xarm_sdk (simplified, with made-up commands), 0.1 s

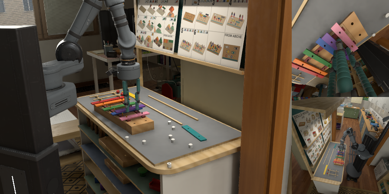R 369 -197 95, 0 0 -100, -57 -82 0, 40. Base. Camera -839 -883 586, 85 43 -31, 44 -90 -4
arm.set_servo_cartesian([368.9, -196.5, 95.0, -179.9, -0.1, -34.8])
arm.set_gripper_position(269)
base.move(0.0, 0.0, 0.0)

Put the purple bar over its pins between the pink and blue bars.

arm.set_servo_cartesian([369.2, -196.5, 95.3, -180.0, -0.2, -34.8])
arm.set_gripper_position(205)
